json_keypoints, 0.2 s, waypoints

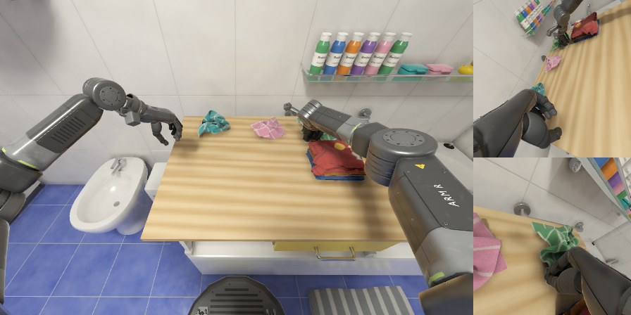R 708 -319 835, 1 -1 -100, 73 -69 1, 0, tips 14 46 124, 22 49 125, 4 46 125, -13 47 122, -28 49 109. L 545 226 972, 0 0 -100, -65 76 0, 24, tips 15 -28 125, 21 -66 125, 4 -66 125, -12 -67 121, -28 -69 109. Base. Head 0 45. Camera 98 1 1372, 67 0 -74, 0 -100 0
{"right": {"points": [706.4, -318.1, 954.8, 700.5, -312.2, 834.6, 715.0, -325.9, 834.9], "thumb": [13.7, 46.4, 123.7], "index": [21.7, 49.5, 125.4], "middle": [4.1, 46.0, 124.9], "ring": [-12.8, 46.8, 121.9], "little": [-28.0, 49.1, 109.3]}, "left": {"points": [544.8, 225.7, 1092.4, 530.5, 242.1, 972.4, 559.0, 209.0, 972.4], "thumb": [15.0, -27.7, 124.6], "index": [21.2, -66.1, 125.1], "middle": [4.2, -66.5, 125.3], "ring": [-12.4, -66.9, 121.3], "little": [-27.6, -68.9, 109.2]}, "base": [0.0, 0.0, 0.000], "head": [0.002, 0.784]}

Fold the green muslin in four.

{"right": {"points": [707.8, -319.7, 983.1, 702.0, -314.0, 862.9, 716.5, -327.8, 863.2], "thumb": [21.2, 86.1, 99.5], "index": [17.7, 25.1, 112.1], "middle": [5.2, 35.1, 118.2], "ring": [-12.8, 47.1, 121.9], "little": [-27.9, 49.9, 109.3]}, "left": {"points": [544.6, 225.8, 1092.6, 530.4, 242.2, 972.5, 558.9, 209.0, 972.6], "thumb": [15.2, -26.8, 124.5], "index": [21.2, -65.8, 125.9], "middle": [4.2, -66.6, 125.3], "ring": [-12.4, -67.0, 121.3], "little": [-27.5, -69.0, 109.1]}, "base": [-0.6, 0.0, 0.000]}
